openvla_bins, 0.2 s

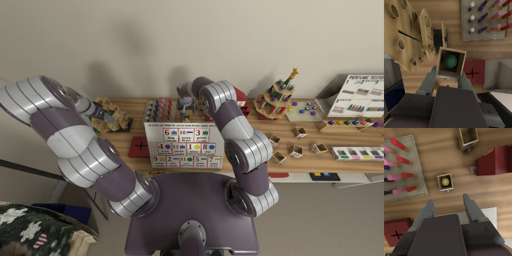R -33 -101 815, 0 35 94, 100 -1 0, 72. L -464 -47 702, 6 32 95, 97 21 -13, 52. Base. Head 0 57. Camera 787, 0 -54 -84

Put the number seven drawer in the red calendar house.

125 144 156 133 128 128 196 128 128 128 128 128 128 114 128 128 128 128 128
